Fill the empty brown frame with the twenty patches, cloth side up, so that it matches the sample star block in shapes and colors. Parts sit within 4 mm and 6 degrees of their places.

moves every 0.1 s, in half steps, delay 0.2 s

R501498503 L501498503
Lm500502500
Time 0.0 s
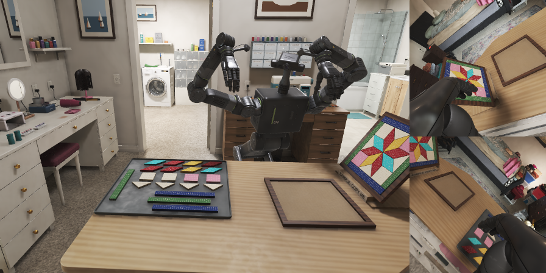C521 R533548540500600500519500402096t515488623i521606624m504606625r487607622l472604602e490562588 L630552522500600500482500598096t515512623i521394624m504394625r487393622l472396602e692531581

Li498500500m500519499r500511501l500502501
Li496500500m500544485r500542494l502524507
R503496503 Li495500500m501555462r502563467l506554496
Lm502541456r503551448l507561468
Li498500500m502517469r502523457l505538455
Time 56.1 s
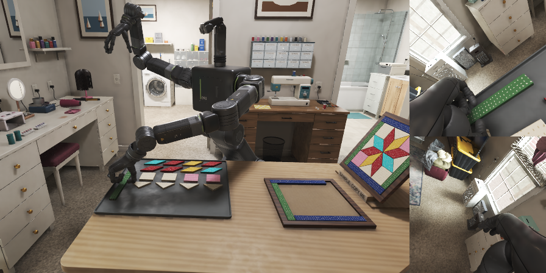C521 R391512591500600500433500425096t515488623i521606624m504606625r487607622l472604602e405526654 L424629458500600500600500496014t517474606i517433608m507456574r490460566l479461560e521565476

Lt501495500i501506500
hold
Li501504499
Lt500500499
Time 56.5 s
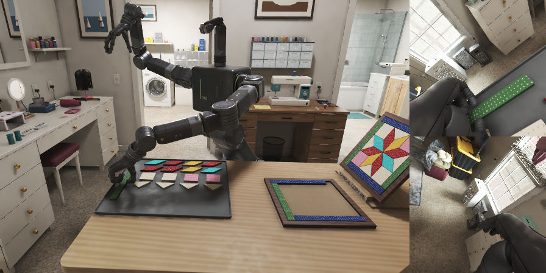C521 R391512591500600500433500425096t515488623i521606624m504606625r487607622l472604602e405526654 L424629458500600500600500496010t517471607i518437609m507456574r490460566l479461560e521565477

Lt500498498i500504497m500500498r500499498l500500498
Lm500500497r500500497
L503494499t501496499i501505498m500500497r500500497l501500497
L503486499m500500497r500500497
L503472499t500497499m500500497r500500497l501500497
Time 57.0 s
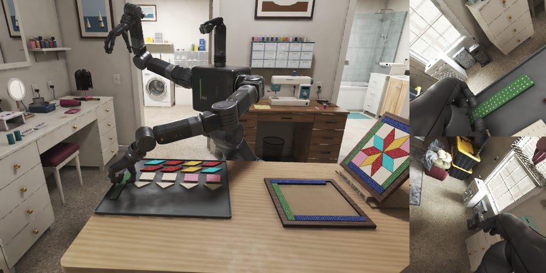C521 R391512591500600500433500426096t515488623i521606624m504606625r487607622l472604602e405526654 L424629458500600500600500496009t517471606i518437608m507456571r490460563l479461557e521565477

L504458499m500500497r500500497
L515448499
L528448499m500500497r500499498l500499498e531466481
L552452494502500501500e555466472
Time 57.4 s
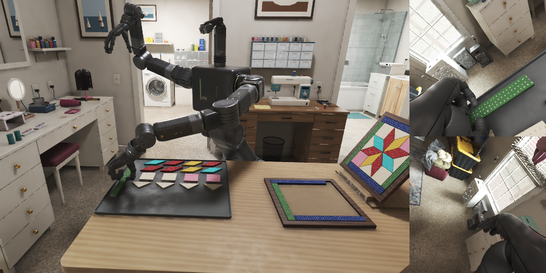C521 R391512591500600500433500426096t515488623i521606624m504606625r487607622l472604602e405526654 L425623458500600500600500496009t518471607i518437608m507456568r490460560l479461555e523561475

L575458491e576470468
L597472485m500499498r499499499l500499499e595480468
L610480485503500499500e605484473
L616492485e609492481
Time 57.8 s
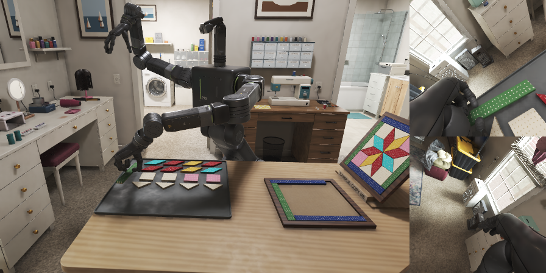C521 R391512591500600500433500425096t515488623i521606624m504606625r487607622l472604602e405526654 L439614456500600500600500496009t518471607i518437608m507456565r490459559l479460553e539555468

L616498485r500499499e609496489
L616498485503500499500e606498497
L616500485e608498504
L614500485e604500511
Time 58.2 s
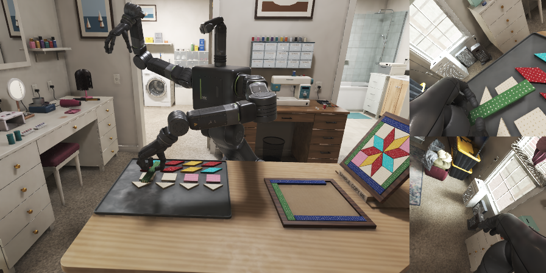C521 R391512591500600500433500425096t515488623i521606624m504606625r487607622l472604602e405526654 L462613453500600501600500497010t518471607i518437608m507455564r490458558l479459552e561553466

L614500485503500499500e601502518
L614496485e598498523
L614500485e594496528
L614500485502500501500
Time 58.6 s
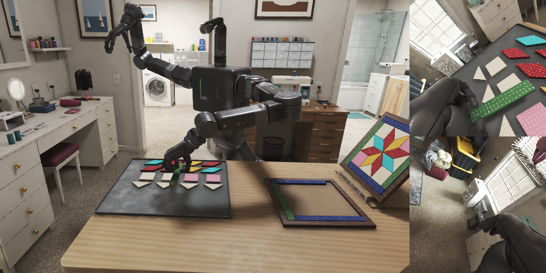C521 R391511591500600500433500425096t515488623i521606624m504606625r487607622l472604602e405526654 L486613450500600502600500497010t518471607i518437608m507455564r490458558l479459552e583553469

L612498484
L612500486503500499500
L612500486
L612498484503500499500
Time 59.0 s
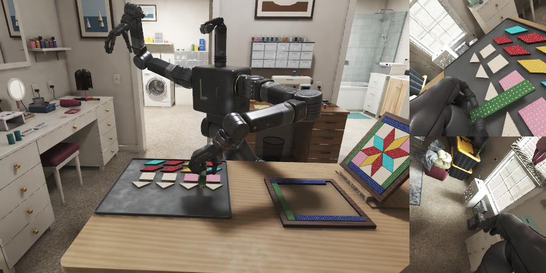C521 R391511591500600500433500425096t515488623i521606624m504606625r487607622l472604602e405526654 L506613447499600503600501497010t518471607i518437608m507455564r490458558l479459552e601553477

L612498484
L611500483
L612500484503498499500
L612500486t500496497i500504499
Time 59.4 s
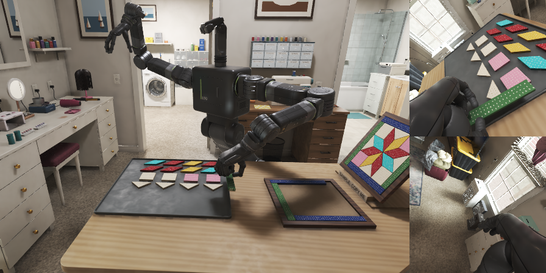C521 R391511591500600500433500425096t515488623i521606624m504606625r487607622l472604602e405526654 L529613444500600504600500497010t518471607i518437608m507455564r490458558l479459552e614551487

L610498485
L610500485
L611500483503500499500
L611500483
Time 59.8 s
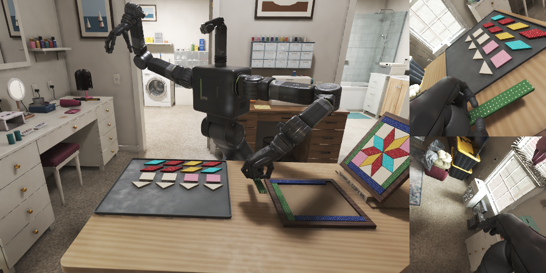C521 R391511591500600500433500426096t515488623i521606624m504606625r487607622l472604602e405526654 L556613441500600504600500498009t518470606i517437609m507455564r490458558l479459552e623549496

L610498485e521504526
L612498486
L611498483
L610500485503500499500
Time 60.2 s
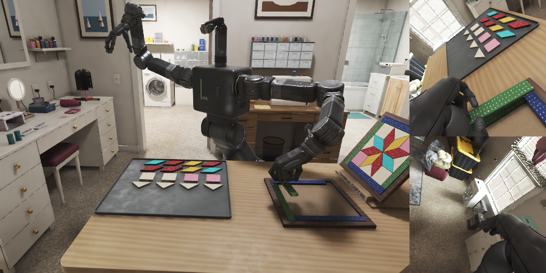C521 R391511591500600500433500425096t515488623i521606624m504606625r487607622l472604602e405526654 L579613438500600505600501498009t518470606i517437609m507455564r490458558l479459552e627549502

L611500483
L608504485
L608510485503500499500
L597518485
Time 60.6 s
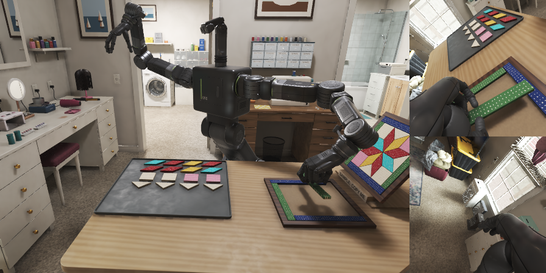C521 R392511591500600500433500426096t515488623i521606624m504606625r487607622l472604602e405526654 L602613435499600506600501498009t518470606i517436609m507455564r490458558l479459552e627549501

L584524487
L560532490
L538534493
L516522497t499498498m500501501
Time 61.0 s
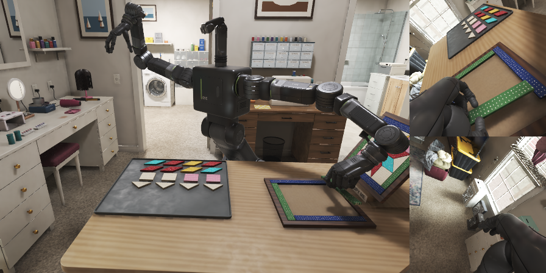C521 R392511591500600500433500425096t515488623i521606624m504606625r487607622l472604602e405526654 L620618432499600507600501499009t518470606i517436609m507455564r490458558l479459552e621551493

Lt499499499i501504498m500501502r500500501l500500501
hold
Lm500500502r500500502l500501502
Lm500500502
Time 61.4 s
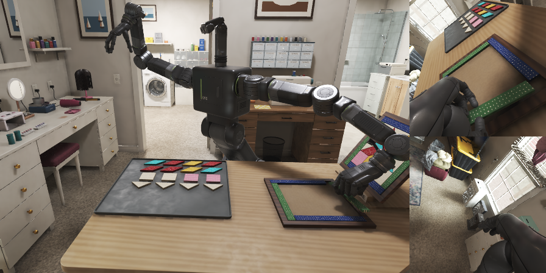C521 R392511591500600500433500425096t515488623i521606624m504606625r487607622l472604602e405526654 L623621432500600507600500498009t517470607i518437609m507456566r490458558l478459553e618552491

hold
L496498499
L494498500
L494498500
hold
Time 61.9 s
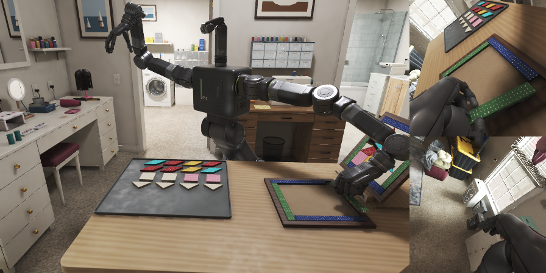C521 R392511591500600500433500426096t515488623i521606624m504606625r487607622l472604602e405526654 L622621432500600507600500498009t517470607i518437609m507456568r490458560l478460554e618552491

hold
L497504501509496499500
L496510501515492499500
L494516500513494498500
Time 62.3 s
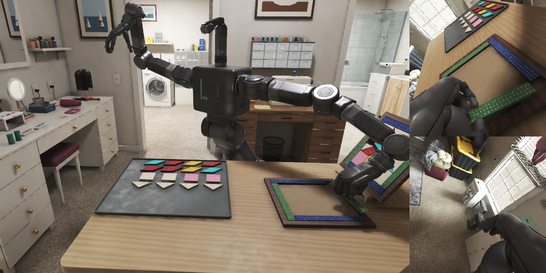C521 R392511591500600500433500425096t515488623i521606624m504606625r487607622l472604602e405526654 L622621432500600508600500499009t517470607i518437609m507456568r490458560l478460554e618552490

L496518499
L500514500
L501508503500502500500
hold
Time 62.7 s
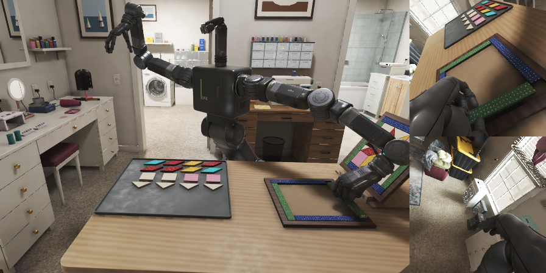C521 R391511591500600500433500425096t515488623i521606624m504606625r487607622l472604602e405526654 L622625432500599515600499502009t517470607i518437609m507456568r490458560l478460554e612556485

L499498502
L501498511
L500498519
L498496525
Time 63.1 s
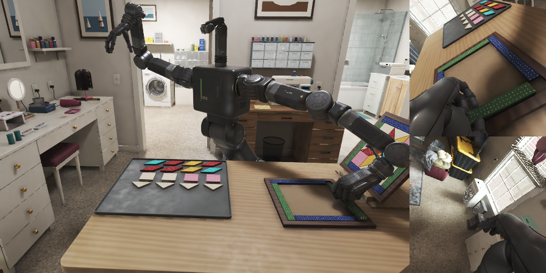C521 R392511591500600500433500426096t515488623i521606624m504606625r487607622l472604602e405526654 L622626433500599515600500501009t517470607i518437609m507456568r490458560l478460554e613556486

L496496524
L496496520
L497498516
L497498510
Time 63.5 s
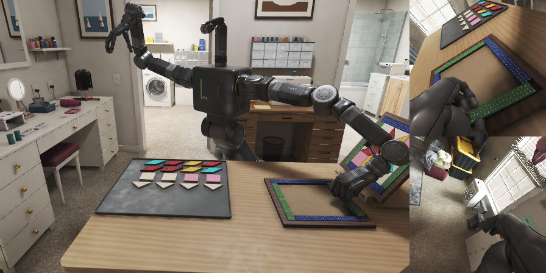C521 R392511591500600500433500426096t515488623i521606624m504606625r487607622l472604602e405526654 L622626438500599515600499501009t517470607i518437609m507456568r490458560l478460554e620552493

L498498506502500501500
L497502503504500501500
L497504501506500500500
L496504499506500500500
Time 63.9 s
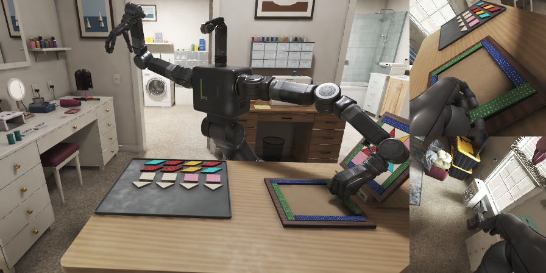C521 R392511591500600500433500426096t515488623i521606624m504606625r487607622l472604602e405526654 L622626439500599516600500501009t517470607i518437609m507456568r490458560l478460554e621551493

L498504499506500500500
L500502500504498499500
L503500499t501499499i501503499
L502498501503498499500t500500499i500501500
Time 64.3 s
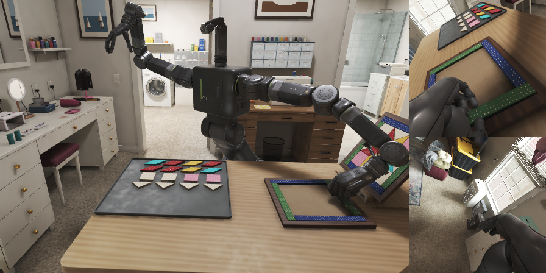C521 R392511591500600500433500425096t515488623i521606624m504606625r487607622l472604602e405526654 L622627439500598520600500502009t517470607i518437609m507456568r490458560l478460554e618553490

L500498500t500501500i500499500
Lt500502500
Li500497500
Li499497499m500500503r500500502l500500502
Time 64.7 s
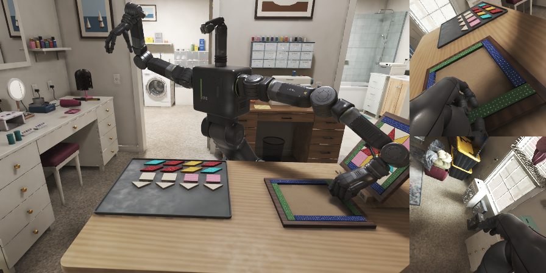C521 R392511591500600500433500426096t515488623i521606624m504606625r487607622l472604602e405526654 L623628439500598521600500503010t517471606i518436609m507456568r490458560l478460554e617554489

Lm500500504
Lm500500505r500500503l500500503
hold
Lm500500502r500500502
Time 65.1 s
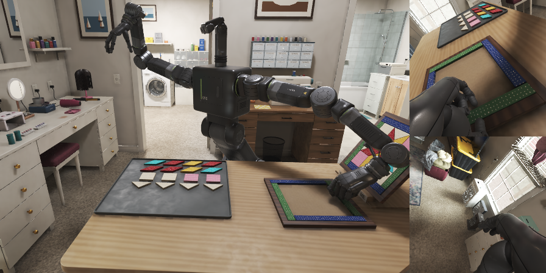C521 R392511591500600500433500426096t515488623i521606624m504606625r487607622l472604602e405526654 L623628439500598521600500503013t517472606i517433608m507456571r490458562l478460556e617554489

Lr500500502l501500501
Lm500500501
Lr500501501
L497496501r500501501l500501501
L497490501
L496480501t500503500i500498500r500501501
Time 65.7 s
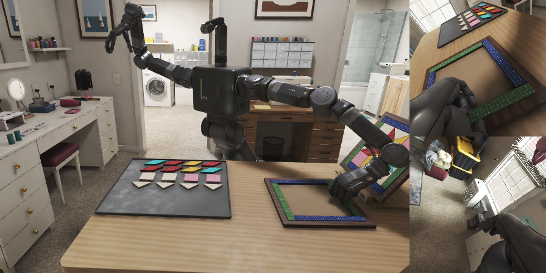C521 R392511591500600500433500426096t515488623i521606624m504606625r487607622l472604602e405526654 L623628439500598521600500503013t517473606i517433608m507456574r490459565l479460558e617554489

L487468502t499508500i499492500
L473458506t498513503i498487502
Re500502500 L449456513497502501500t497513507i498488506e543468550
L427462518494502500500t498509506i499492506
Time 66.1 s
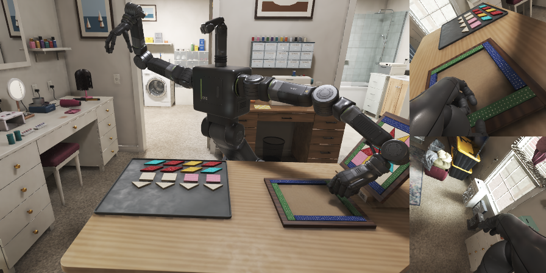C521 R392511591500600500433500426096t515488623i521606624m504606625r487607622l472604602e405526654 L621623440500598521600500503021t517478607i517428608m507456574r490460566l478461559e621551494

L407472522494502498500i500496504
L393480524494502500500t500502501
L388490527495502503500
L388496527495502503500
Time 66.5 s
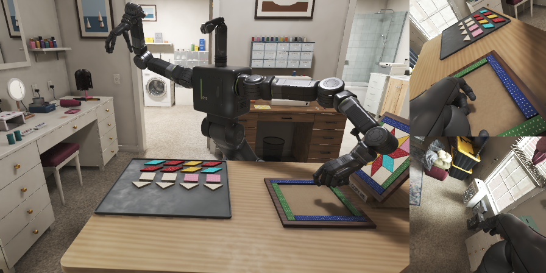C521 R392511591500600500433500426096t515488623i521606624m504606625r487607622l472604602e404526654 L606617443501598518600499501037t514489613i515417615m507456574r490460566l478461559e629545504

L388498527496502501500t501500500
L388500527494502500500
L388500527493502502500
L388498527495502503500
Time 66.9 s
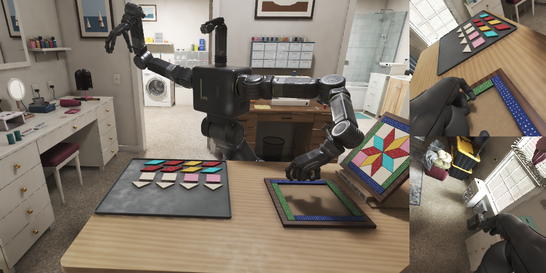C521 R392511591500600500433500426096t515488623i521606624m504606625r487607622l472604602e404526654 L581616449501599513600499500038t515489613i515417615m507456574r490460566l478461559e630543507

L390498527496502501500
L390500527494502500500
L391500525493502502500
L389498525493502502500
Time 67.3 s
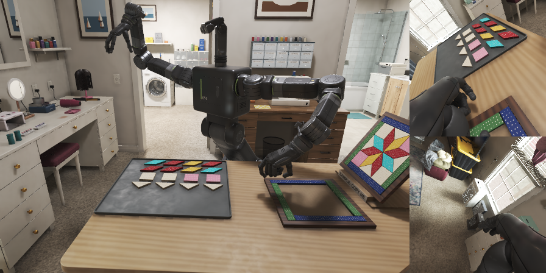C521 R391511591500600500433500426096t515488623i521606624m504606625r487607622l472604602e404526654 L558616455501600509600499498038t515489613i515417615m507456574r490460566l478461559e628544503

L388498527496502501500
L390500527496502501500
L391504525494502500500
L393506526493502502500
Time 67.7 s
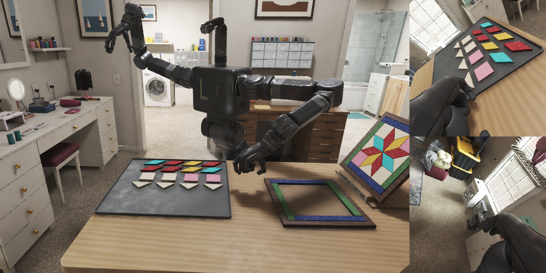C521 R391511591500600500433500426096t515488623i521606624m504606625r487607622l472604602e404526654 L538616460501600506600499497038t515489613i515417615m507456574r490460566l478461559e621548494

L402512523493502502500
L415522521
L438528516497502501500e458522467
L463530509497500501500e469508477
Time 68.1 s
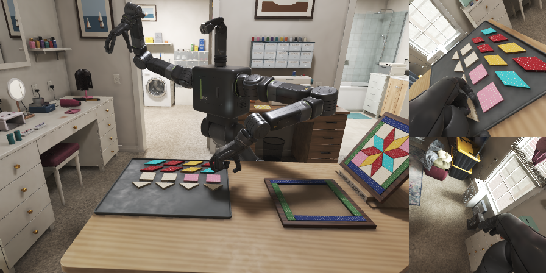C521 R391511591500600500433500426096t515488623i521606624m504606625r487607622l472604602e404526654 L517618465501600501600499495038t515489613i515417615m507456574r490460566l478461559e611555484

L484518503e486506491
L496506501e495502496
L502500501
hold
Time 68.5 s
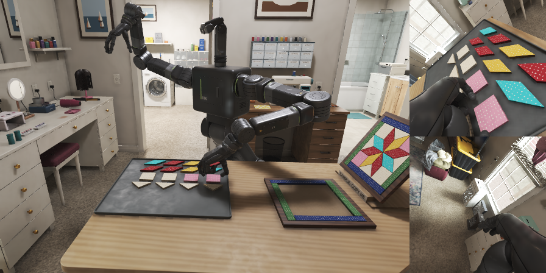C521 R391511591500600500433500426096t515488623i521606624m504606625r487607622l472604602e405526654 L510623466500600500600500495038t515489613i515417615m507456574r490460566l478461559e607556481

hold
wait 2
L503500499
hold
L503500499
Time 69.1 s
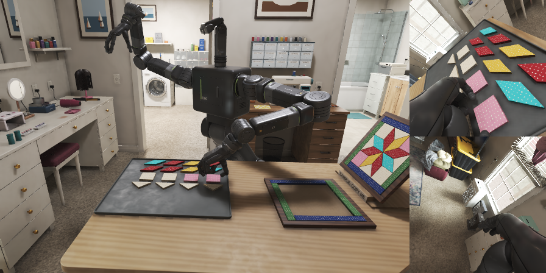C521 R391511591500600500433500426096t515488623i521606624m504606625r487607622l472604602e404526654 L510623466500600500600500495038t515489613i515417615m507456574r490460566l478461559e607556481

hold
hold
hold
L501504509
L503510518500498500500
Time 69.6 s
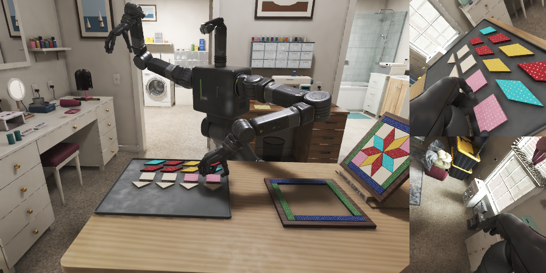C521 R391511591500600500433500426096t515488623i521606624m504606625r487607622l472604602e404526654 L510623466500600500600500495038t515489613i515417615m507456574r490460566l478461559e607556481

L501518515
L500520506
L499520502
L500516500
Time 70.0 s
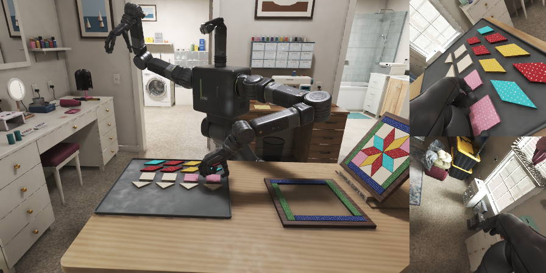C521 R391511591500600500433500426096t515488623i521606624m504606625r487607622l472604602e404526654 L511627469500600500600500496038t515489613i515417615m507456574r490460566l478461559e607556481

L500510500
hold
hold
L501506498t500497497i500503496
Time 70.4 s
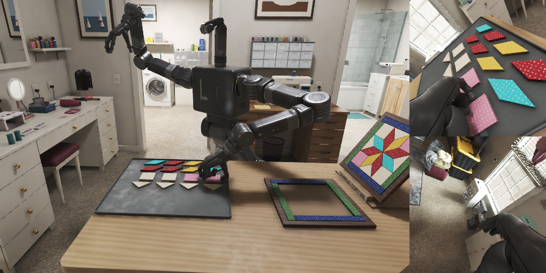C521 R391511591500600500433500425096t515488623i521606624m504606625r487607622l472604602e404526654 L511628469500600500600500496038t515490613i515417614m507456574r490460566l478461559e607557481

Lt501495494i501505493
Lt501495494
Lt500500501i500500501
Lt499498503i500504503m500500499r500500499l501500499
Li500505502m500500497r500500497l501500497
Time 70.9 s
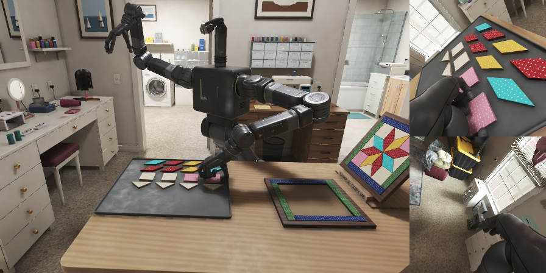C521 R391512591500600500433500426096t515488623i521606624m504606625r487607622l472604602e404526654 L511629469500600500600500496033t516486608i516419608m507456574r490460566l478461559e607557481

L500498500t499495500i500506499
L501496498m500500497r500500497l501500497
L501490498m500500497r500500497l500500498
L500478500i501504499m500500497l500500498
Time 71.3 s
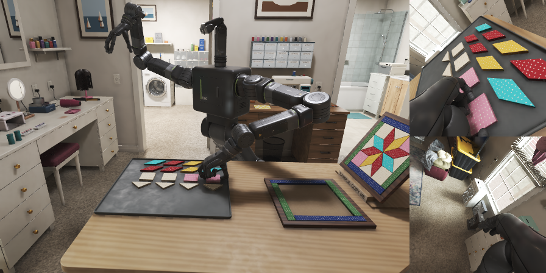C521 R391511591500600500433500426096t515488623i521606624m504606625r487607622l472604602e404526654 L511629469500600500600500496033t515487611i515421611m507456571r490460563l479461557e607557481

L502470501m500500497r500500497l500499498
L511464499
L525460495t501496499m500500497r500499498l500499498
L547460490501500498500
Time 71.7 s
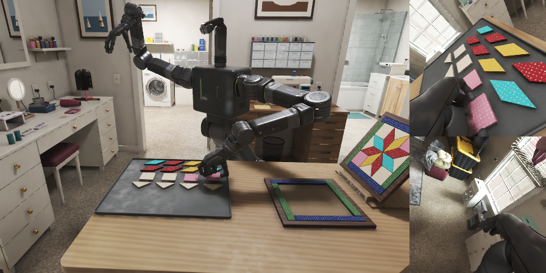C521 R391511591500600500433500426096t515488623i521606624m504606625r487607622l472604602e404526654 L511624469500600500600500496033t515487611i516420611m507456568r490460560l479460554e608556482

L571466487
L591476485499498496500i500504499r499499499l500499499
L604486483499498496500
L607494482499500496500
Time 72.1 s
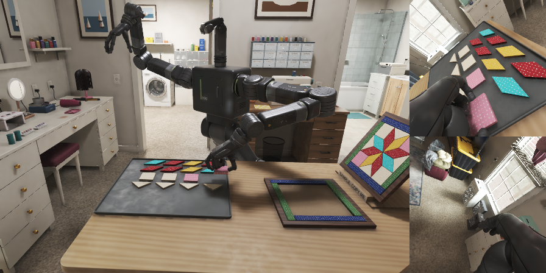C521 R391512591500600500433500425096t515488623i521606624m504606625r487607622l472604602e404526654 L522617467501600500600499496033t515487610i516421611m507456565r490459558l479460552e618550491

L607496480501500496500
L607498482502498494500
L609500481502498494500
L607500480500500494500
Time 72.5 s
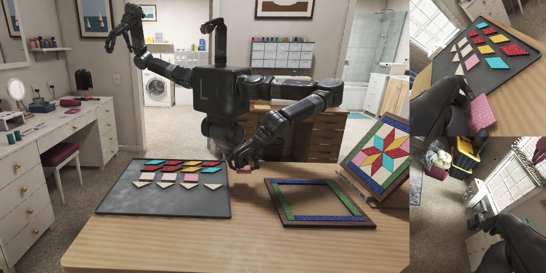C521 R391511591500600500433500425096t515488623i521606624m504606625r487607622l472604602e404526654 L548616463504600500600496497033t516487610i515421611m507456565r490459558l478459552e628544504

L607500480499500496500
L607500482501498496500
L607500480501498496500
L605500480500500494500
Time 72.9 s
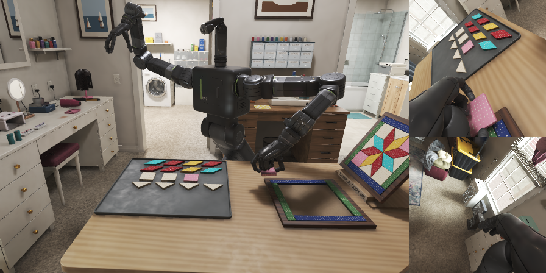C521 R391511591500600500433500425096t515488623i521606624m504606625r487607622l472604602e404526654 L570616459507600500600493498033t516487610i515421611m507456565r490459558l478459552e634541514

L607500480500500494500
L605502482500498494500
L603506481
L596514483501500496500
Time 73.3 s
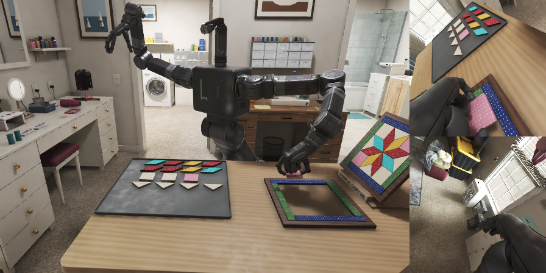C521 R392511591500600500433500425096t515488623i521606624m504606625r487607622l472604602e404526654 L593616455510600500600490499033t516487610i515421611m507456565r490459558l478459552e636540520

L583522485501500496500
L559528488
L536530493499500496500
L516520497
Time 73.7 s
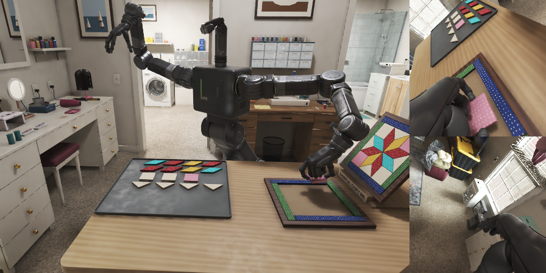C521 R392511591500600500433500426096t515488623i521606624m504606625r487607622l472604602e404526654 L609620453511599500599489499033t516487610i515421611m507456565r490459558l478459552e636541519

hold
hold
hold
hold
